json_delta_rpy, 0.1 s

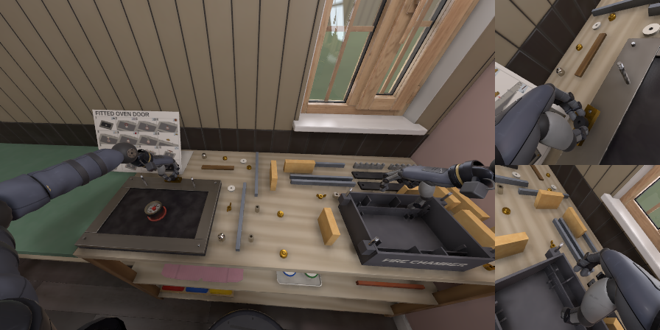R 508 -401 185, 0 0 -100, 82 57 0, 63, tips 15 8 124, 23 86 126, 6 86 125, -10 40 66, -21 39 60. L 594 425 60, -1 0 -100, -91 42 1, 16, tips 16 -33 124, 24 -63 125, 6 -65 125, -10 -42 56, -22 -42 51. Base. Head 8 42. Camera 132 12 597, 73 11 -67, 14 -99 0

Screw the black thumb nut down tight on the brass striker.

{"left": {"position": {"x": -0.1, "y": 0.3, "z": 0.1}, "rotation": {"roll": 0.0, "pitch": 0.1, "yaw": -8.4}, "grip": 0.01}}
